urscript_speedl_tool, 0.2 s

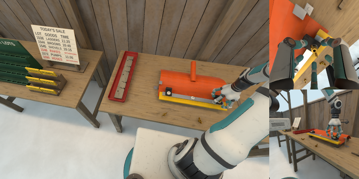R 566 722 368, 0 100 0, -53 0 -85, 72, tips 0 -44 146, 42 -14 146, 26 36 147, -25 35 147, -42 -13 147. Base. Camera 833, 0 85 53, 100 0 0

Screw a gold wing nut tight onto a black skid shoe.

speedl(in_tool([-0.005, 0.019, -0.001, 0.00, 0.00, 0.00]), a=5)
rq_move(139)
set_thumb([0.000, 0.000, 0.000])
set_index([0.000, 0.000, 0.000])
set_middle([0.000, 0.000, 0.000])
set_ring([0.000, 0.000, 0.000])
set_little([0.000, 0.000, 0.000])
set_base([0.000, 0.000, 0.00])
